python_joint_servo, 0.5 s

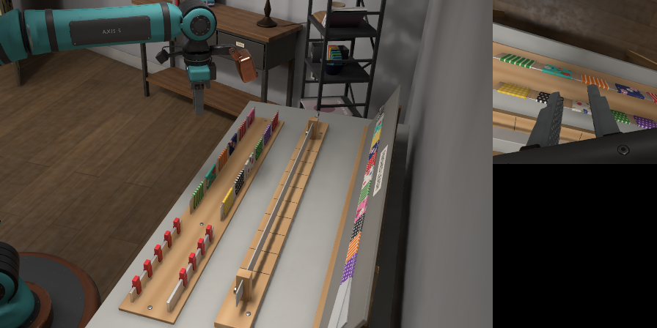R joints -54 -2 91 0 90 6, 400 471 211, 0 0 -100, -75 66 0, 30. Camera 1203 -444 799, -49 69 -53, 81 59 2
arm.servo_j([-0.948, -0.027, 1.590, -0.002, 1.574, 0.102])
arm.gripper.move(0.030)

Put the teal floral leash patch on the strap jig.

arm.servo_j([-0.893, -0.009, 1.683, -0.001, 1.468, -0.391])
